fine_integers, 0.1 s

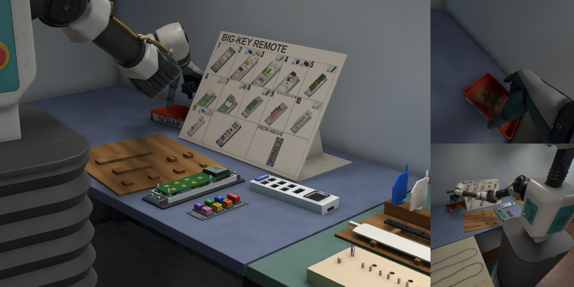R 483 -688 67, 13 7 -99, 51 -86 1, 71, tips 15 -13 123, 15 104 124, 7 44 74, -10 40 66, -21 39 60. Base. Camera -1197 253 582, 80 -50 -32, -53 -85 -1
48325,-68821,6658,-29947,-8150,-2218,7146,1498,-1254,12284,1472,10397,12423,652,4385,7387,-997,4011,6605,-2145,3903,5969,0,0,0

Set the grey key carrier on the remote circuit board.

49397,-66359,6722,-28912,-11236,-1915,7156,1492,-1193,12379,1470,10510,12425,653,4386,7398,-1006,4020,6621,-2102,3901,5904,5,1,1
